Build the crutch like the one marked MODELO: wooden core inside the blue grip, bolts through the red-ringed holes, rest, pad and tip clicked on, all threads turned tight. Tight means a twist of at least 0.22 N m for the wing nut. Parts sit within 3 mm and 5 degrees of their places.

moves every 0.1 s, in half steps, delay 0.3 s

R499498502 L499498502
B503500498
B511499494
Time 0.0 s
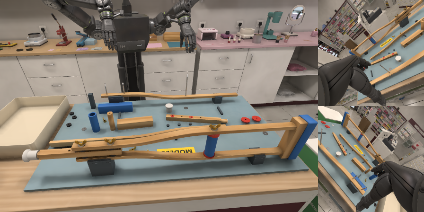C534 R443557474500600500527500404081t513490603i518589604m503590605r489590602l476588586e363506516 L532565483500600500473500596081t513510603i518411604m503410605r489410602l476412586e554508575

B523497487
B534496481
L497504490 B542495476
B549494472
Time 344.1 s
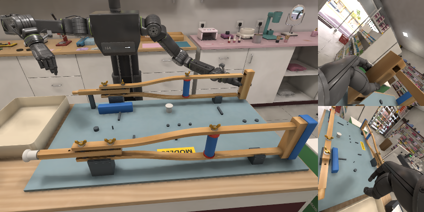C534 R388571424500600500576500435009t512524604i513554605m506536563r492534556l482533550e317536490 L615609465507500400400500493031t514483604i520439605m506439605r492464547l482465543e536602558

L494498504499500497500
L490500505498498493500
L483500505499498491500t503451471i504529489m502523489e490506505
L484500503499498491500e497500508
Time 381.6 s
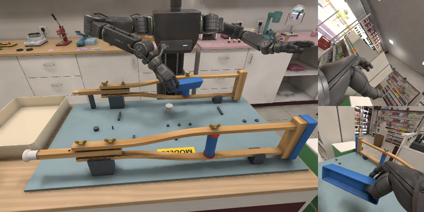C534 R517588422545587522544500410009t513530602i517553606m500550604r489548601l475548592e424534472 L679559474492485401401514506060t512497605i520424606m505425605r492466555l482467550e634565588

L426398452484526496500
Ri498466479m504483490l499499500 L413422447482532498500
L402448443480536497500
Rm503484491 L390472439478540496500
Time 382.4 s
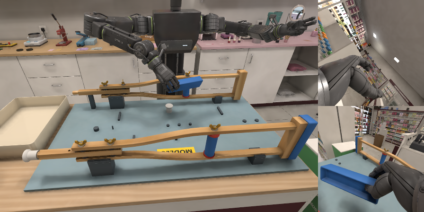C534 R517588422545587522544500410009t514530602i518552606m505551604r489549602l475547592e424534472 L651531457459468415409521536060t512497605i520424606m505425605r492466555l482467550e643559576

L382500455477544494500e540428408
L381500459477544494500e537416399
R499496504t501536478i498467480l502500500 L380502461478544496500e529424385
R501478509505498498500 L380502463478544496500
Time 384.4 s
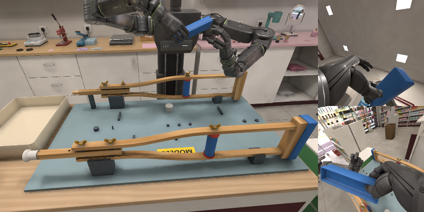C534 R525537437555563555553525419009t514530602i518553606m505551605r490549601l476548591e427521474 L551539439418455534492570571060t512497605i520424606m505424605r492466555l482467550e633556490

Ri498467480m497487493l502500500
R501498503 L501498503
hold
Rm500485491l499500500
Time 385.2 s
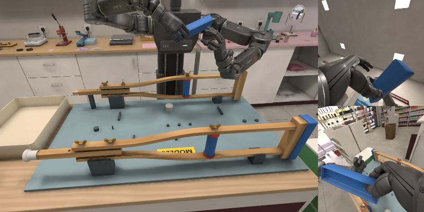C534 R525537437555563555553525419009t515530602i518552606m507551605r490549601l476547591e427521474 L547541439419456538494571570060t512497605i520424606m505424605r492466555l482467550e630560488

hold
R501498504m500485491l499501500
hold
hold
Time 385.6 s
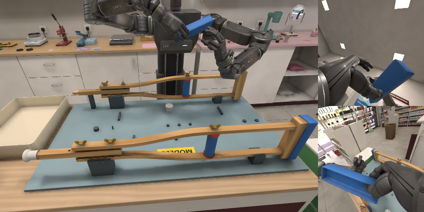C534 R525537437555563555553524419009t514530602i517553606m503551604r490549601l476547591e427521474 L547541439419456538494571570060t512497605i520424606m505424605r492466555l482467550e630559488

Rt501536478m504485491r501494498l502499500 L491494512496496499500
L481490518494488498500
L472486524491482497500
Ri499467479r501493497l498501500 L469486527490480498500
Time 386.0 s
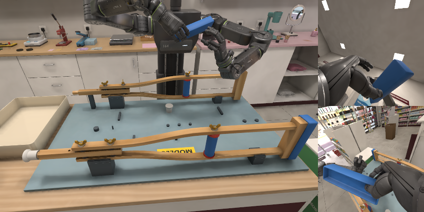C534 R525537437555563555553524419009t514530602i517553606m500550604r489548601l475548591e427521474 L547541439419456538494571570060t512497605i520424606m505424605r492466555l482467550e630559488

L468486524490484498500
L470486519494490500500
Ri499467480m502485492r501494497l503499500 L471486515496494499500
L474486512
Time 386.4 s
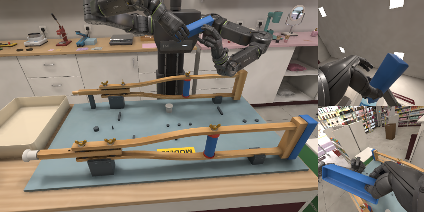C534 R525537437555563555553524419009t514530602i517553606m503550604r490549601l475548592e427521474 L543539442415458532488575566060t512497605i520424606m505424605r492466555l482467550e631560488

L482490508
Rm496487493l499500500
hold
Lt500499500i500501500m500503500
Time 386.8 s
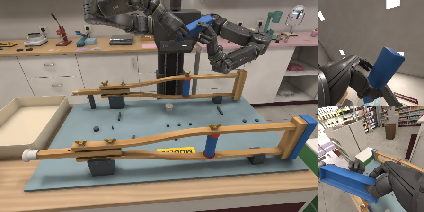C534 R525537437555563555553525419010t515529602i518552606m508551604r491549601l477548592e427521474 L538536444413459530486576564060t512497605i520424606m505424605r492466555l482467550e630561488

Rm500485491r500494497l500501500 Lt500493500i500506500m500508500
Lt500489500i500510500m500512500
Lt500490500i500510500m500512500
Rm505484491r501495498l502498499 L501498504t500490500i500511500
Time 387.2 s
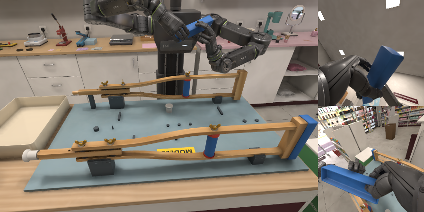C534 R525537437555563555553524419009t514530602i517553606m503551604r490549601l475548592e427521474 L537536444413460530486576564059t512497605i520425606m505426605r492466555l482467550e629561487

Lt501492499i499503499m500505498
Ri499467479l499499500 Lt503470492i498512497m500514494r500500499l501500498
Lt506453480i497521494m499523490r500500498
Lt506450475i498525492m499526489
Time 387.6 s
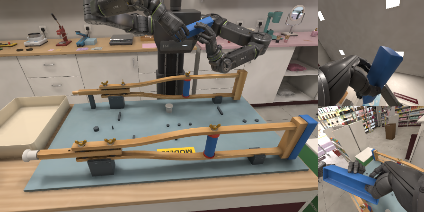C534 R525537437555563555553524419009t514530602i517553606m500550603r490549601l476548591e427521474 L537536445413460530486576564042t512490605i521435606m505435606r492466555l482467550e629561487

Rl502500500 Lt507449473i498529490m499530487r500500498l501500498
Lr500500498
Lr500500498l500500498
Rm504483490l498500500 Li496527492m498529488r500500498l500500498
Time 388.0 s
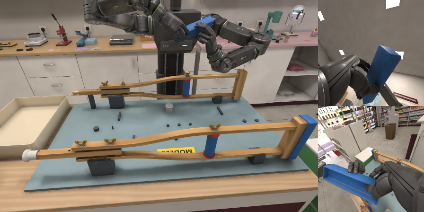C534 R525537437555563555553525419009t514530602i517553606m500550604r490548601l474547592e427521474 L537536445413460530486576563039t512487605i520435605m505435605r492466553l482467548e629561487

Lt505452478i496524493m497526490r500500498
Rm503485492l502499500 Lt505456481i497523494m500525491r500500498l500500498
Rt499520491i499481492m499491496r500498499l502500500 Lt505459483i498522494m504524491r500500498l500499498
Rt499500500i499500500m496498499r499500500l501500500 Lr500499498
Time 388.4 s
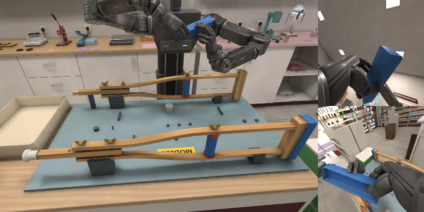C534 R525537437555563555553525419009t514530602i517553606m503550604r490549601l475548592e427521474 L538536445413460530486576563039t512487605i520435605m502435605r492466551l482467546e629561487

Rt499499500i500501500m496500500r500501500l499502500 L499500502t504460484m499523491
R499500502t499499500i501502500m499501500r500502500l499502500 Lt504461485i498521495m498523492l500499499
Rt499499500i501501500m499502500r500502500l500503500 Li498520495r499499499
Rt499498500i500502500m499503500r500503500l500503500 Lt504459483i498521494m499523491
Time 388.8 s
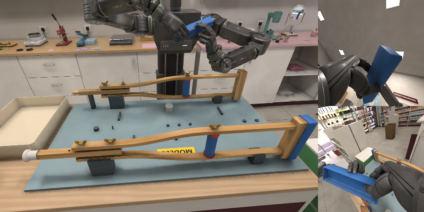C534 R525537437555563555553525419012t515528602i516554606m503551604r490549601l476548592e427521474 L538536445413460530486576563040t513487605i520435605m507435605r492465548l482466544e629561487

Rt499490501i500508499m499509500r500510501l500510500 Lt504457483i498522494m499524491l500499500
Rt499482501i500514499m501514500r500515501l502515501 Lt505456482
Rt499481502i501515500m500515501r500514501l500521500 Lt505455480i498523494m498525490
Rt499488501m501512500r500513500l501515500
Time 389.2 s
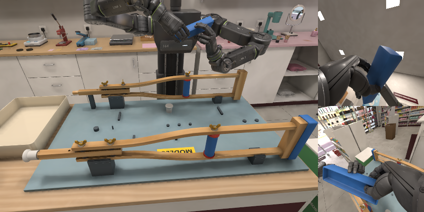C534 R525537437555563555553525419017t514526602i517557606m502554605r490552601l475551592e427521474 L537536445413460530486576563040t513488604i520436605m506435605r491464547l482465543e629561487

Rm501507500l501508499
Rr500505500l501503499
Rt500499500
Rl500503499
